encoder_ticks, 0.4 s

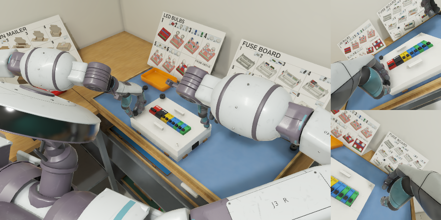R joints 152 55 -104 132 69 -88 95, 644 -181 161, 0 0 -100, 95 -32 0, 22, tips 21 37 153, 34 79 154, 9 79 155. L joints 146 58 -107 134 64 -67 67, 634 141 98, 0 2 -100, -96 26 0, 14, tips 21 -41 153, 33 -76 154, 8 -75 154. Torso joints 275. Camera -44 -398 824, 66 38 -65, 46 -89 -6
3777,2672,866,3548,2832,1042,3129,22,21,37,153,34,79,154,9,79,155,3714,2706,833,3567,2771,1289,2813,14,21,-41,153,33,-76,154,8,-75,154,275

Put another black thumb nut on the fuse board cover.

3774,2671,864,3547,2829,1043,3130,23,21,36,153,33,79,155,9,79,155,3713,2751,816,3489,3025,1498,2255,0,22,-58,148,32,-68,151,8,-66,150,277
